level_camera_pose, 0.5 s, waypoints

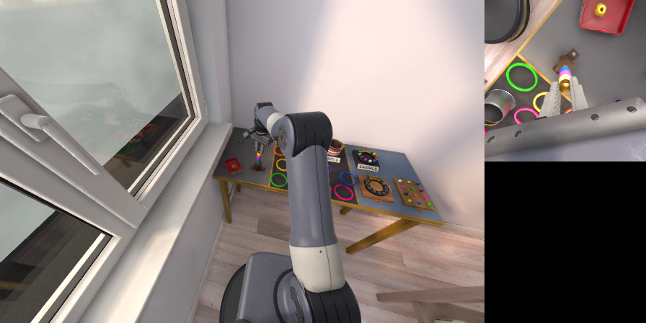R 90 585 588, 0 100 -1, -76 1 65, 18. Camera 733, 0 75 66, 100 0 0
R522646397500600499424501565018

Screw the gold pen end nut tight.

R523646397501600499443502582013
